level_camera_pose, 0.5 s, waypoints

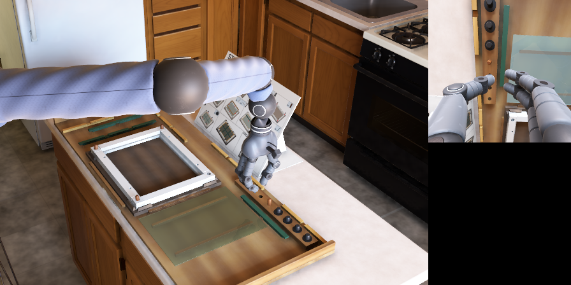R 139 1038 1391, 0 100 1, -86 1 -52, 19, tips 0 -22 177, 15 20 178, -15 20 178. Base. Camera 1150, 0 54 84, 100 -1 0
R535760598500600501414501448019t500500500i500500500m500500500 B500500500

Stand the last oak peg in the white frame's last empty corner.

R543767598500600500414500449019t500499500
